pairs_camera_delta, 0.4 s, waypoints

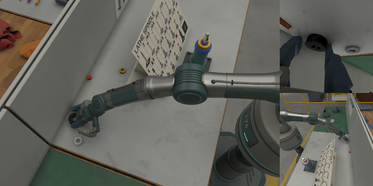R -302 147 1155, -64 44 62, 17 88 -45, 67. Base. Camera 1116, 1 -46 -89

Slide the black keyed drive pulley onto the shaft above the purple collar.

position x=-1 y=+2 z=+3 rotation rx=+0.2 ry=+0.1 rz=+0.0 | base forward=+0 left=-1 turn_left=+0.0
